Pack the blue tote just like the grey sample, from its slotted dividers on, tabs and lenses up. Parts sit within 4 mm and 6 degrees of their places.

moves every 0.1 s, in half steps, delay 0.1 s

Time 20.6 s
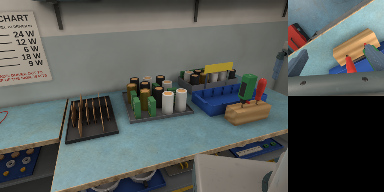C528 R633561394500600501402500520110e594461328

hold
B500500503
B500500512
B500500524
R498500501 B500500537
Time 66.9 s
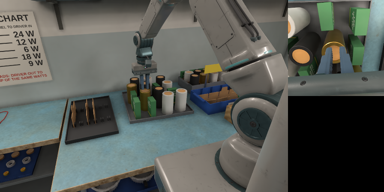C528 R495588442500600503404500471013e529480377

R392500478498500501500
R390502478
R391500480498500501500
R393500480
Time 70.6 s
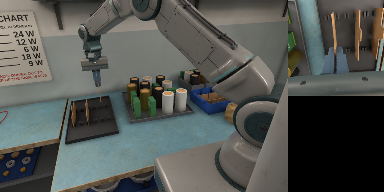C528 R446577433499600500404499472002e506495375

R605492519497500499500
R605496519
R605496521
R607496518
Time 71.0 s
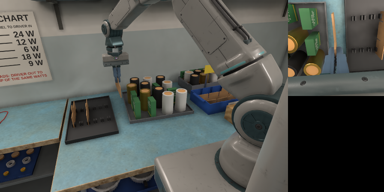C528 R469575437499600499404499471002e518484375

R607498518
R607498518497500499500
R605496521
R605496521
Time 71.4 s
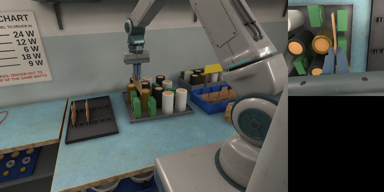C528 R492575441500600499404499471002e530478374

R605496519
R606498516497500499500
R607498518
R605498519
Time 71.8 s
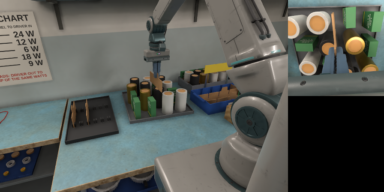C528 R515574445500600497404499471002e540474375

R605496519
R607498518499498498500
R607498520
R605498519497500499500e529502512
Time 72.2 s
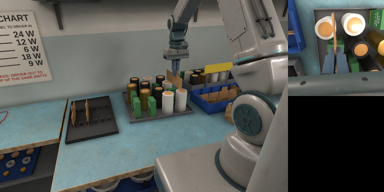C528 R538574449501600497404500470002e549473376

R605498519
R605500519
R607498518
R607498518
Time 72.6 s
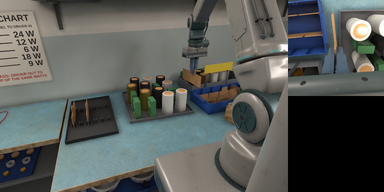C528 R561574453501600496404500471002e556474379

R605498519
R605498519497500499500
R605498519
R607500518
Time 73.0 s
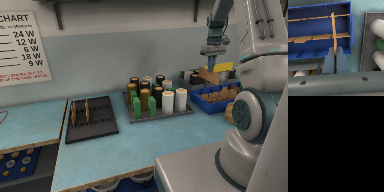C528 R584573458501600495404500471002e565476383

R607500518
R605508519
R600520518500498500500
R586544514
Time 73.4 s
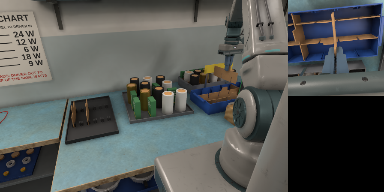C528 R607574462501600495404500471002e575482389

R569562512
R540558506
R516544503499500498500
R502524499
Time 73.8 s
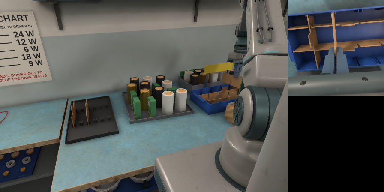C528 R620586464501600494405500470002e584491396

hold
hold
hold
hold
hold
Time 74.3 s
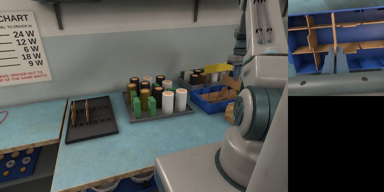C528 R620588464502600494405500470002e584492397

R499506498
R499514498502500499500
R499516498
R500514500
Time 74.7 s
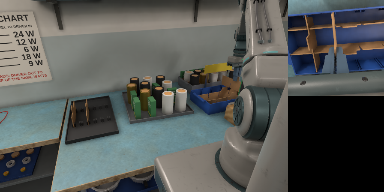C528 R620590464502600495405501470002e584492397

R499512503
R499510503
R499508503
R499508503
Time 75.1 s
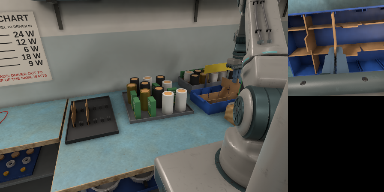C528 R620592464502600495405501470002e584493398

R501508502
R500510500
R499510498505500503500
R499508498507500502500
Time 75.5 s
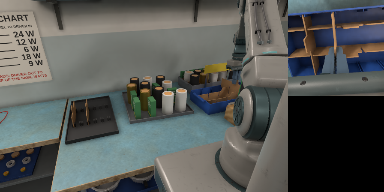C528 R620594464502600495405501470002e584494398

R501504497
hold
hold
hold
R499510498503500501500
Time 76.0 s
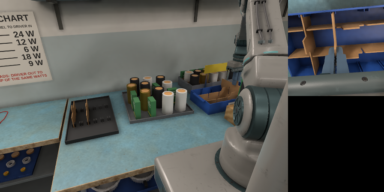C528 R620595464501600498405501470002e585493397

R501522496505500503500
R501534497
R500538500
R500538500
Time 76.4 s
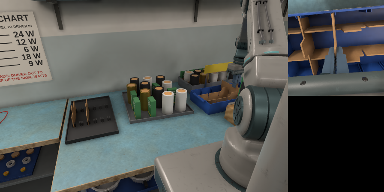C528 R620599463500600500405500470002e586494398

R499530498
R499522498
R500516500
hold
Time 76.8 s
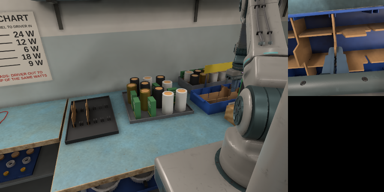C528 R620606463500600500405500470002e587497400

hold
hold
R500504500500500500518
hold
hold
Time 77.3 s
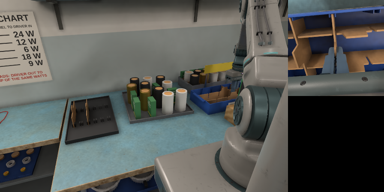C528 R620607463500600500405500470011e588498400

hold
R500484500
R500460500
R497440499
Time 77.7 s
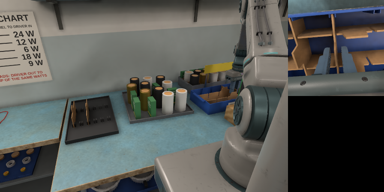C528 R620606463500600500405500470020e588497400

R496430499
R473436496
R440452490
R411470484
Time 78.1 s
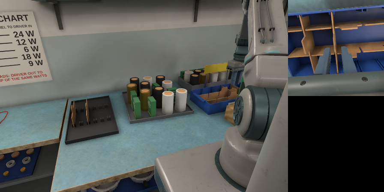C528 R618593463500600501405500470020e585490395

R396484483
R391492480e437470480
R391496480
R389498481500502500500
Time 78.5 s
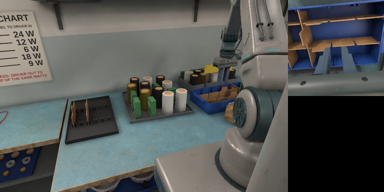C528 R596588459500600501405500470020e573482390

R391500480
R390500478
R389500481
R389500481
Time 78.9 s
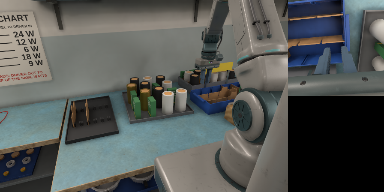C528 R572588455500600501404501471020e561478385

R389500481
R391498480
R391500480
R391500480
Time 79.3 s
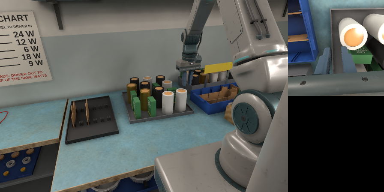C528 R548588450500600501404500471020e551476381

R389500481
R389500481
R391500480
R390500478
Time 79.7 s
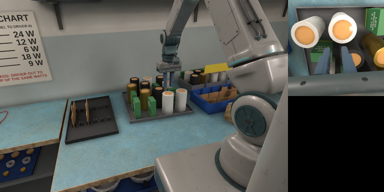C528 R524588446500600501404500471020e541477379

R390498478
R391500480
R389500481
R389500481498502501500
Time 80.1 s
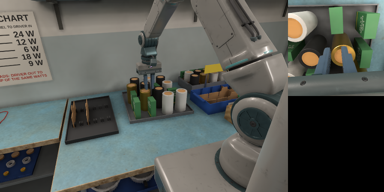C528 R500588442500600501404500471020e530479377

R391500480
R391500480500500500500
R391500480
R390502478
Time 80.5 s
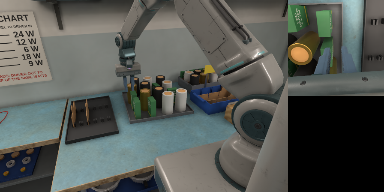C528 R476588437500600500404500471020e519485376

R391502480
R389500481
R389502481
R391506480
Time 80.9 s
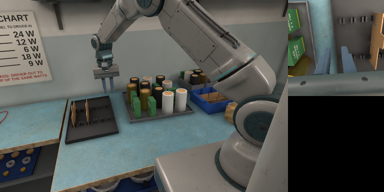C528 R452588433500600500404500471020e507494375

R395512481
R413518484
R444524489
R473522494
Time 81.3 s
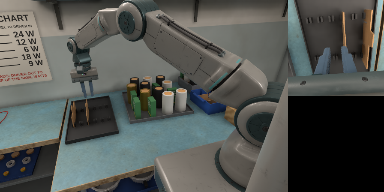C528 R430590429501600500404500471020e495509375

R491510499
hold
hold
hold
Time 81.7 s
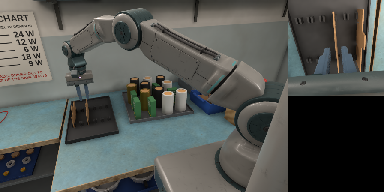C528 R426593428500600500404500471020e492513376

R501514502
R501530502501500502500
R502544499
R502546499
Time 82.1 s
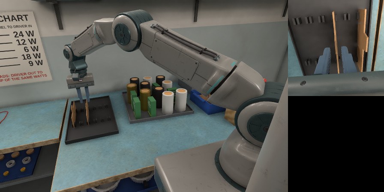C528 R426597428499600500404499471020e492514376

R500542500
R500534500
R500518500
R500506500
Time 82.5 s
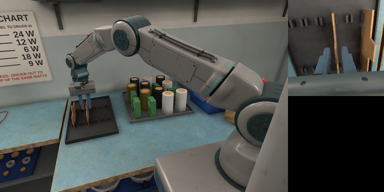C528 R426606428499600500404499471020e491518377

R500500500
R500500500500500500480
hold
hold
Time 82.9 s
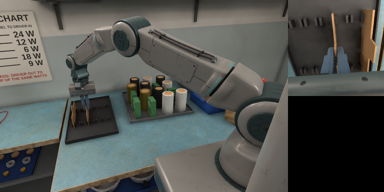C528 R426606428499600500404499471002e491518377

hold
R502496499
R502476499
R500450500
R500420500
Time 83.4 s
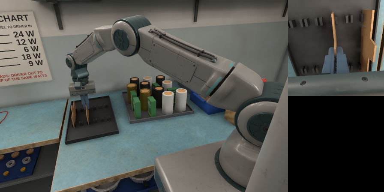C528 R426604428499600500404499471002e491517377

R505402503
R527402506
R552414511
R578438513
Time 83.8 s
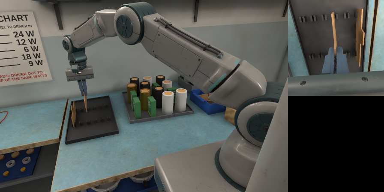C528 R428585429499600500404499471002e495508375

R595462516
R605480519497500499500
R607490518e553446494
R607496518
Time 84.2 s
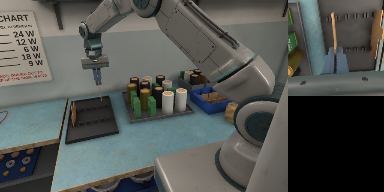C528 R448576432499600500404499471002e508492374

R607496518
R609496520497500499500
R609498518
R607498518
